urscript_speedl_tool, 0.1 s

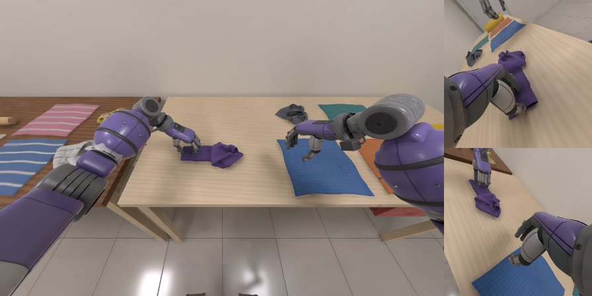R 240 357 308, -1 100 0, -50 -1 86, 44, tips 15 17 124, 21 76 126, 4 76 126, -13 77 122. L -143 471 402, 0 100 0, -100 0 0, 31, tips 14 -24 124, 21 -70 125, 4 -70 125, -13 -71 121. Base. Head 0 48. Camera 1290, 0 74 67, 100 0 0

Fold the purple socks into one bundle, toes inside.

speedl(in_tool([0.000, 0.000, 0.000, 0.00, 0.00, 0.00]), a=5) # right
rq_move(137) # right
set_thumb([0.000, 0.000, 0.000]) # right
set_index([0.000, 0.000, 0.000]) # right
set_middle([0.000, 0.000, 0.000]) # right
set_ring([0.000, 0.000, 0.000]) # right
speedl(in_tool([0.000, -0.001, 0.011, 0.00, 0.00, 0.00]), a=5) # left
rq_move(172) # left
set_thumb([0.000, 0.000, 0.000]) # left
set_index([0.000, 0.000, 0.000]) # left
set_middle([0.000, 0.000, 0.000]) # left
set_ring([0.000, 0.000, 0.000]) # left
set_base([0.000, 0.000, 0.00])
set_head([0.00, 0.00])
